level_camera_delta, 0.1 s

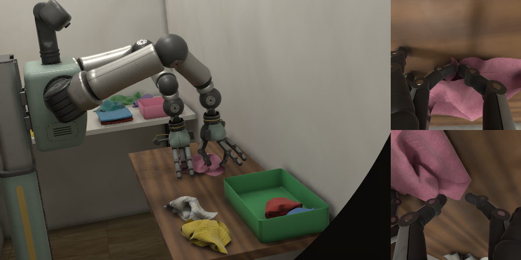R 11 640 1802, -1 100 -1, 93 1 -37, 28, tips 0 -24 145, 23 102 129, 0 22 147, -23 100 131. L -102 668 1859, 7 100 1, -5 0 100, 0, tips 0 12 144, 23 -78 145, 0 -6 144, -23 -77 145. Base. Camera 686, -3 27 96, 100 9 0

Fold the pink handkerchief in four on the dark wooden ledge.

R500501500500491499499t500500500i500500500m500500500r500503497 L500502500500500500501t500496499i500500500m500506498r500500500 B500500500
